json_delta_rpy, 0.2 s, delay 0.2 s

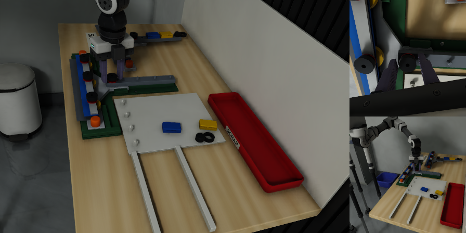R 622 148 42, 0 -2 -100, 95 30 0, 39. Base. Camera 512 -601 536, 31 71 -64, 95 -29 15

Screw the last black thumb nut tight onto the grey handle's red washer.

{"arm": {"rotation": {"roll": 0.0, "pitch": 0.2, "yaw": 1.4}, "grip": 0.18}}
